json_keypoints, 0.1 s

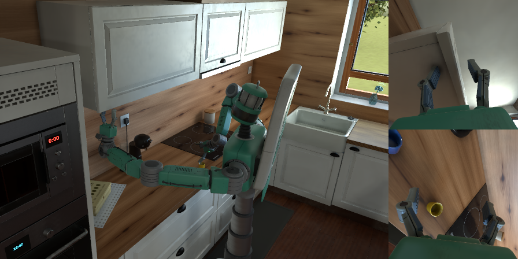R 425 -375 144, 73 -13 -67, 43 -68 60, 116. L 686 258 623, -2 -10 99, -98 21 0, 60. Base. Camera -251 1578 1211, 31 -86 -39, -93 -36 4
{"right": {"points": [337.8, -360.4, 225.2, 395.8, -329.5, 103.9, 454.8, -421.4, 185.0]}, "left": {"points": [688.1, 270.4, 503.5, 646.5, 266.2, 622.9, 724.8, 249.4, 622.7]}, "base": [0.0, 0.0, 0.000]}

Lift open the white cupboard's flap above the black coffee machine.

{"right": {"points": [337.9, -360.5, 225.1, 395.9, -329.6, 103.9, 454.9, -421.4, 184.9]}, "left": {"points": [688.8, 270.0, 508.9, 647.2, 265.8, 628.3, 725.5, 249.0, 628.1]}, "base": [0.0, -0.1, 0.000]}
